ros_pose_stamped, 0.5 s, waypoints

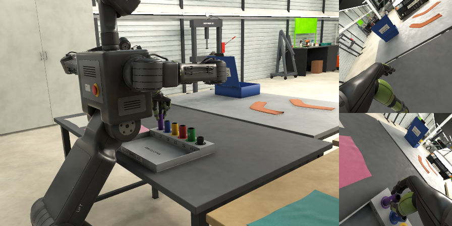R 290 121 100, 1 -2 -100, 90 43 0, 17, tips 15 31 124, 24 61 125, 6 63 125, -10 43 56, -22 42 51. L 413 474 246, 1 0 -100, -97 -24 -1, 96, tips 15 12 123, 21 -106 124, 4 -106 125, -13 -107 122, -28 -104 102. Base. Camera -436 -1012 439, 55 80 -23, 81 -58 -5
right_pose: {position: {x: 0.2904, y: 0.1215, z: 0.1003}, orientation: {x: 0.532, y: 0.847, z: -0.004, w: 0.010}}
right_gripper: {position: 0.0166}
right_thumb: {thumb_x: 0.0154, thumb_y: 0.0307, thumb_z: 0.1238}
right_index: {index_x: 0.0236, index_y: 0.0613, index_z: 0.1245}
right_middle: {middle_x: 0.0055, middle_y: 0.0633, middle_z: 0.1252}
right_ring: {ring_x: -0.0103, ring_y: 0.0432, ring_z: 0.0560}
right_little: {little_x: -0.0219, little_y: 0.0416, little_z: 0.0511}
left_pose: {position: {x: 0.4127, y: 0.4736, z: 0.2462}, orientation: {x: -0.787, y: 0.617, z: -0.004, w: 0.003}}
left_gripper: {position: 0.0960}
left_thumb: {thumb_x: 0.0151, thumb_y: 0.0120, thumb_z: 0.1231}
left_index: {index_x: 0.0211, index_y: -0.1057, index_z: 0.1242}
left_middle: {middle_x: 0.0040, middle_y: -0.1062, middle_z: 0.1253}
left_ring: {ring_x: -0.0125, ring_y: -0.1069, ring_z: 0.1216}
left_little: {little_x: -0.0281, little_y: -0.1044, little_z: 0.1022}
base: {forward: 0.0000, left: 0.0000, turn_left: 0.000}

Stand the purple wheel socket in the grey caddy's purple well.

right_pose: {position: {x: 0.2897, y: 0.1215, z: 0.0750}, orientation: {x: 0.532, y: 0.846, z: -0.003, w: 0.009}}
right_gripper: {position: 0.0019}
right_thumb: {thumb_x: 0.0160, thumb_y: 0.0486, thumb_z: 0.1179}
right_index: {index_x: 0.0223, index_y: 0.0543, index_z: 0.1220}
right_middle: {middle_x: 0.0060, middle_y: 0.0531, middle_z: 0.1211}
right_ring: {ring_x: -0.0104, ring_y: 0.0435, ring_z: 0.0559}
right_little: {little_x: -0.0212, little_y: 0.0407, little_z: 0.0520}
left_pose: {position: {x: 0.4127, y: 0.4732, z: 0.2463}, orientation: {x: -0.787, y: 0.617, z: -0.004, w: 0.003}}
base: {forward: 0.0001, left: 0.0000, turn_left: 0.000}
